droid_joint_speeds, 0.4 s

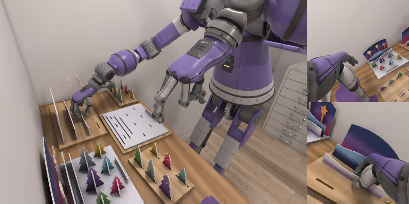R joints 45 42 -39 77 30 -41 28, 581 -309 849, 14 -1 -99, 99 -1 14, 13, tips 15 33 124, 23 61 126, 6 61 125, -10 40 66. L joints 118 63 -95 125 65 -75 66, 462 202 1136, 0 0 -100, -100 0 0, 96, tips 15 12 123, 23 -106 124, 6 -106 125, -10 -41 66. Torso joints 508. Base. Camera 688 436 1337, -47 -71 -52, -84 54 3

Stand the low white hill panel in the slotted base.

[0.02, -0.02, -0.01, -0.05, 0.01, 0.02, -0.02, 1.00, 0.000, 0.018, 0.000, 0.000, -0.022, 0.000, 0.000, -0.018, 0.000, 0.000, 0.000, 0.000, 0.00, 0.00, 0.00, 0.00, 0.00, 0.00, 0.00, 0.00, 0.000, 0.000, 0.000, 0.000, 0.000, 0.000, 0.000, 0.000, 0.000, 0.000, 0.000, 0.000, 0.000, 0.000, 0.000, 0.000]
